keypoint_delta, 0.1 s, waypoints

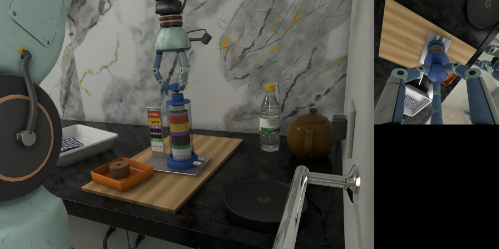R -38 116 803, 0 100 -1, -52 -1 -86, 34, tips 0 -24 146, 23 12 146, -22 13 146. Base. Camera 369, -2 28 96, 100 7 0

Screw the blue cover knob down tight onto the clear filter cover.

R501499498491499489506500515t500505498i493497498m507497498 B500500500
